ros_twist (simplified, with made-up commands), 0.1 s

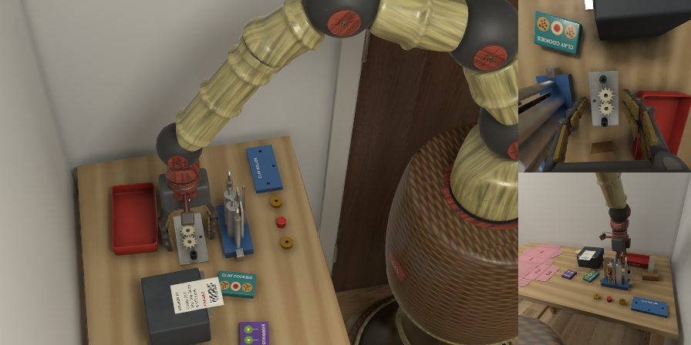R 582 -187 19, 0 0 -100, 99 -14 0, 72. Camera 749 713 1359, -21 -59 -78, -95 32 0

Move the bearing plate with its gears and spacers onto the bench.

twist: {linear: {x: -0.001, y: -0.001, z: 0.167}, angular: {x: 0.00, y: 0.00, z: 0.00}}
gripper: {position: 0.032}
